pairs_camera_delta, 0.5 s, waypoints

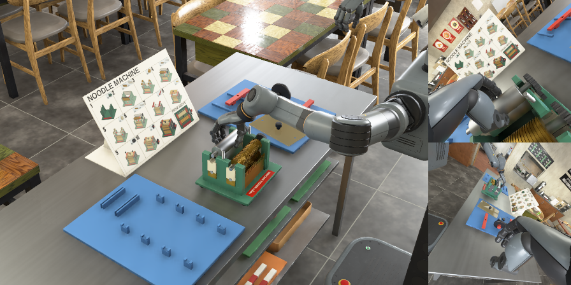R 534 -457 2146, 1 80 59, -82 35 -46, 31, tips 17 23 123, 26 70 125, 6 70 125, -15 70 121. L 51 -4 1774, -5 85 52, 83 32 -45, 33, tips 17 -22 123, 26 -71 124, 6 -72 125, -15 -72 121. Base. Camera 1172, 0 -81 -59

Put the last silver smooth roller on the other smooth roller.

R: position x=+1 y=-1 z=+0 rotation rx=+0.1 ry=-0.2 rz=-0.1 thumb thumb_x=+0 thumb_y=+0 thumb_z=+0 index index_x=+0 index_y=+0 index_z=+0 middle middle_x=+0 middle_y=+0 middle_z=+0 ring ring_x=+0 ring_y=+0 ring_z=+0 | L: position x=+0 y=+9 z=+4 rotation rx=+2.7 ry=+1.0 rz=-1.3 grip=-15 thumb thumb_x=+2 thumb_y=-29 thumb_z=-9 index index_x=-1 index_y=+17 index_z=-5 middle middle_x=+0 middle_y=+9 middle_z=-3 ring ring_x=+0 ring_y=+6 ring_z=-2 | base forward=+0 left=+0 turn_left=+0.0
